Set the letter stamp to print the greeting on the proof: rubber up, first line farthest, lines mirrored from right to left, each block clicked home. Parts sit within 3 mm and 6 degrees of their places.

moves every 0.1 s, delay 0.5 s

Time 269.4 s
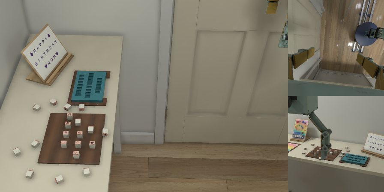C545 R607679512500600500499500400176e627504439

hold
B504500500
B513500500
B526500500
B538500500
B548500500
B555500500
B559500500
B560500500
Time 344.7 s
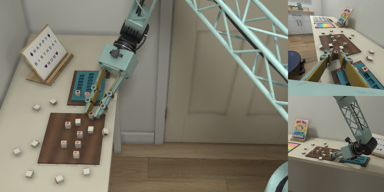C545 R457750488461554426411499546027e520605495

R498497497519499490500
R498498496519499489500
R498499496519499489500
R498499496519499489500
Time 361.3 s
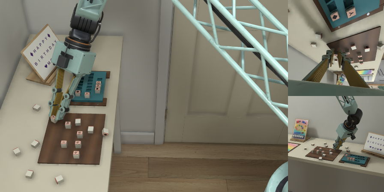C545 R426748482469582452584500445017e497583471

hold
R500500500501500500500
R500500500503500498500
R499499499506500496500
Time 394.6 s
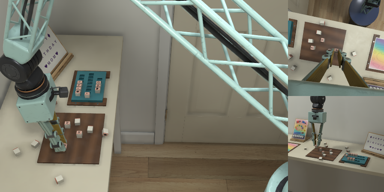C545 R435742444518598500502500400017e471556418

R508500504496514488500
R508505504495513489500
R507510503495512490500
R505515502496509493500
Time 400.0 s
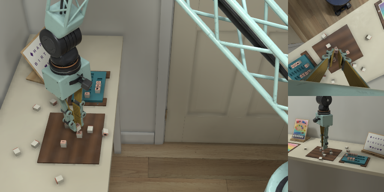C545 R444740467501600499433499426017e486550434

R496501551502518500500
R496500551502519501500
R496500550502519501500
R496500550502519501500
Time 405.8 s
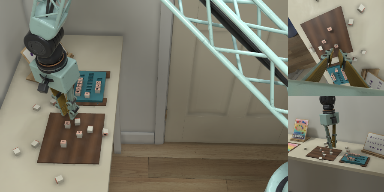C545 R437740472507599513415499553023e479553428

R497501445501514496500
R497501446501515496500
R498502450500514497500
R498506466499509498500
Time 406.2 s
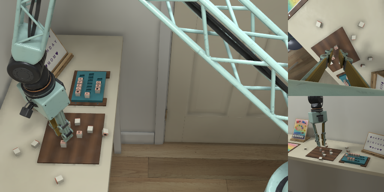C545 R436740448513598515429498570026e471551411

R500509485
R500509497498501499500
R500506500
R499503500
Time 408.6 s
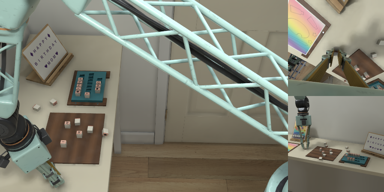C545 R434752418522597513448500586017e459561394

R500475501
R503474508498498503500
R507482519494496508500
R508491526491495512500
R507497525490495512500
R507500522492496510500
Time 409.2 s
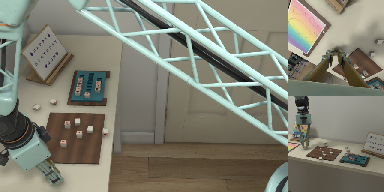C545 R434747418522597514448500586017e462556393

R506501519494497508500
R504500517495497507500
R504499515495497507500
R504500514495497507500
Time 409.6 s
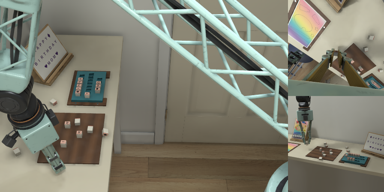C545 R436740426509599507443500582017e473547406

R505500514495496506500
R505500514494496506500
R505501515494497506500
R505500516494497507500
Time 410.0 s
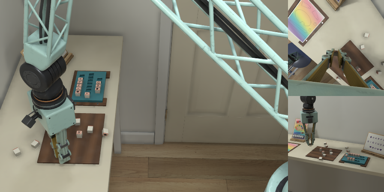C545 R439740433499600499439500580017e478545415

R505500518493496508500
R506500522491495509500
R507500525489495511500
R508500529488494513500
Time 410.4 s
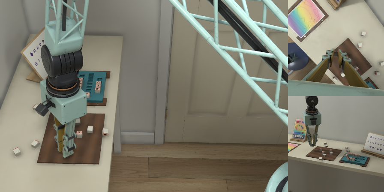C545 R441740439490599491435500576017e483545425

R509500532487493513500
R510500533485493513500
R511501533485493513500
R511501532485493513500
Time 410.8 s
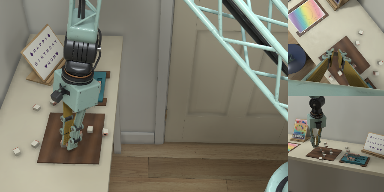C545 R443740448479595479430501572017e493549443

R511501532485494512500
R511501532484494511500
R511501532484494511500
R511502532484494511500
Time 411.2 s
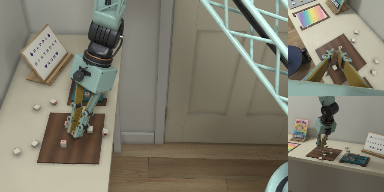C545 R447740461466585459423501564017e506561465

R512505530485494511500
R510513524487495509500
R507520516490497506500
R503520507494499503500
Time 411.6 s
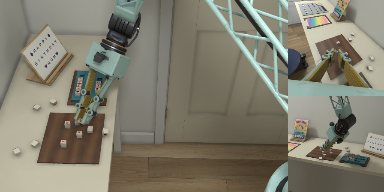C545 R451740473460570441418501557017e514575480

R502516501
R501509498
hold
hold
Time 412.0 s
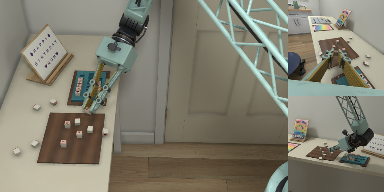C545 R456742486458550425413500549017e521599494

hold
R500504499
R500507499
R500507500
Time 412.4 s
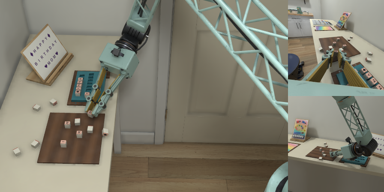C545 R457748488457544422412500548017e522611498

R500503500500500500510
R500501500
hold
hold
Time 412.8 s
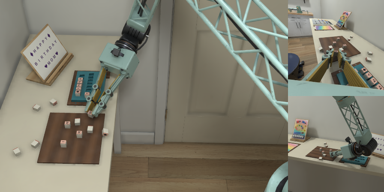C545 R457749488457545422412500548017e522611497

R500500500501500499500
R499500500504500498500
R499499499507500496500
R499498499511500494500
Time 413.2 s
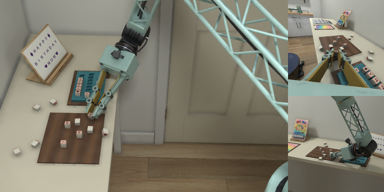C545 R457751488457545422412500548027e522613498

R499498499515500492500
R500497499517499491500
R500497499517499490500
R499497499517499489500
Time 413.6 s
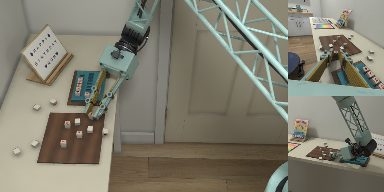C545 R456751488458547423412500548027e521611497

R499497499518499489500
R499497499518499490500
R500497498518499490500
R499498498518499489500
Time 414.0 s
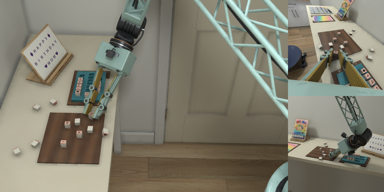C545 R456750487464567436413499549027e517589488

R499499498518499489500
R499499499518499489500
R500499499517500490500
R499499498517500490500
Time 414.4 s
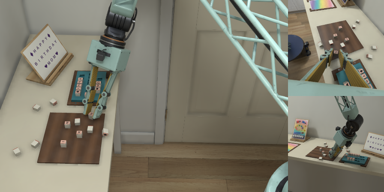C545 R456749487474585454413499549027e510573476

R499499499516499490500
R498499499514499492500
R498500499510500494500
R499501500506500496500
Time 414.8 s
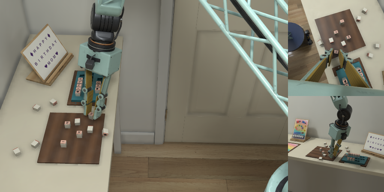C545 R456749486487596477412500548027e502562463

R499502500
R501502500
hold
hold
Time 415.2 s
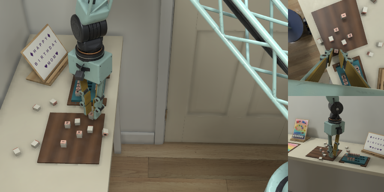C545 R456748486497600497412499548027e495557452

hold
hold
R501501500
R501501500500500500482
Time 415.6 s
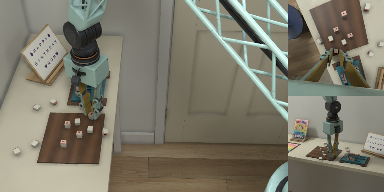C545 R455749486500600500412500548027e493558451

R501500500
hold
hold
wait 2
R500499500
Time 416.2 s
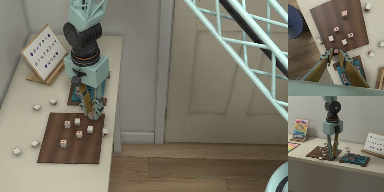C545 R456749486500600500412500548027e493558451

R500494500
R500487502500499500500
R497481509500497500500
R493479520500495499500
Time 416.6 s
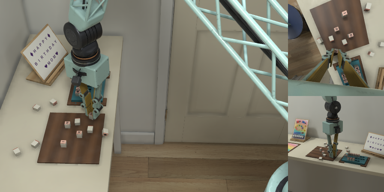C545 R456749486500600500412500548017e493558451

R489486534500491499500
R485495545500488500500
R483502550500486501500
R483501550501486501500
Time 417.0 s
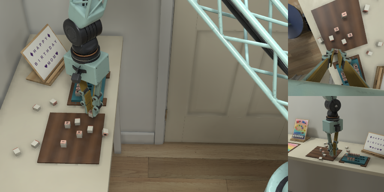C545 R455744487500600501411499546017e495554450

R484500550502486501500
R483501550502486501500
R483502550502487501500
R484502547502488502500
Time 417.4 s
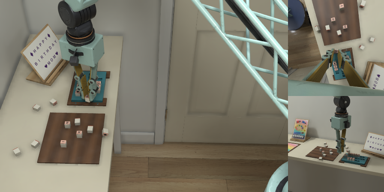C545 R451740502501600499406501533017e497557454

R489503534502491502500
R494505519502494502500
R497508507
R499510502
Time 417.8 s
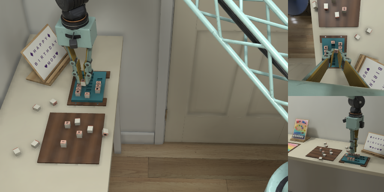C545 R443740526502600498401502511017e497572465

R500509500
R500507499
R500504499
R500503500
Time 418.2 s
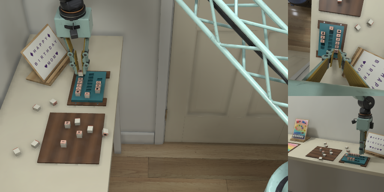C545 R440742536500600499400500501017e497579469

hold
hold
hold
R500501500
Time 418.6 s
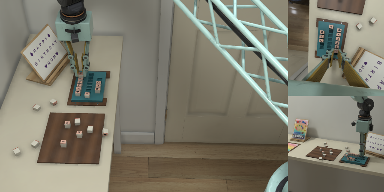C545 R440745536500600500400500501017e497581470

R500503500501501500500
R499504500
R499503500
R500502499
hold
R501502499
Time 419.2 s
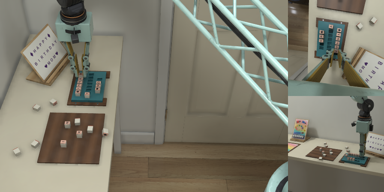C545 R440746536500600500400500501017e497581470

R502502500
R501503500
R500504500
R499508500
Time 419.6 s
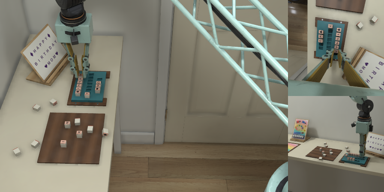C545 R440746536500600501400500502017e496581470

R499513500
R500513500
hold
hold
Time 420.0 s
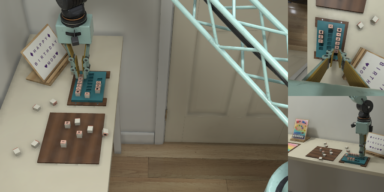C545 R440747535500600501400500502017e496582470

R500508500
R500504500500500500510
R500503500500500500506
hold
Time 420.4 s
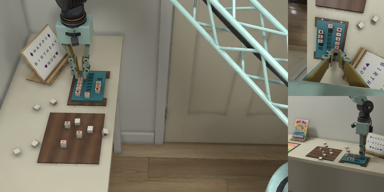C545 R440748536500600500400500502017e496583470

hold
R500499500
R500495500
R500490500
